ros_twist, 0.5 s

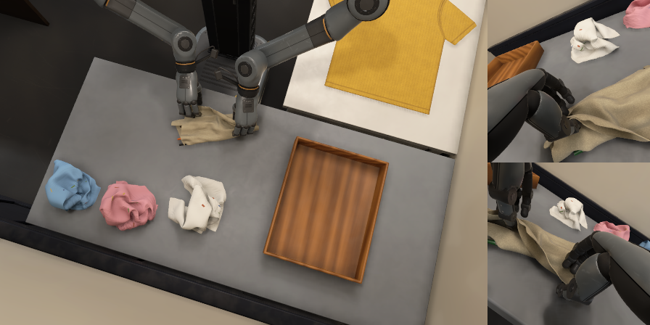R 430 74 22, 18 20 -96, 97 14 21, 28, tips 17 23 123, 25 67 125, 6 67 125, -15 69 121. L 456 217 45, 12 -19 -97, -90 -43 -3, 22, tips 17 -26 123, 26 -72 125, 6 -57 125, -14 -59 121. Base. Camera 787 349 1165, -19 -6 -98, -30 95 0

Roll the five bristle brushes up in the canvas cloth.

right_twist: {linear: {x: 0.011, y: 0.001, z: 0.001}, angular: {x: 0.00, y: 0.00, z: 0.00}}
right_gripper: {position: 0.012}
right_thumb: {thumb_x: 0.000, thumb_y: 0.012, thumb_z: 0.000}
right_index: {index_x: -0.003, index_y: -0.015, index_z: 0.000}
right_middle: {middle_x: 0.000, middle_y: -0.016, middle_z: 0.000}
right_ring: {ring_x: 0.001, ring_y: -0.012, ring_z: 0.000}
left_twist: {linear: {x: 0.000, y: 0.000, z: 0.000}, angular: {x: 0.00, y: 0.00, z: 0.00}}
left_gripper: {position: 0.022}
left_thumb: {thumb_x: 0.000, thumb_y: 0.000, thumb_z: 0.000}
left_index: {index_x: 0.000, index_y: 0.000, index_z: 0.000}
left_middle: {middle_x: 0.000, middle_y: 0.000, middle_z: 0.000}
left_ring: {ring_x: 0.000, ring_y: 0.000, ring_z: 0.000}
cmd_vel: {linear: {x: 0.000, y: 0.000}, angular: {z: 0.000}}
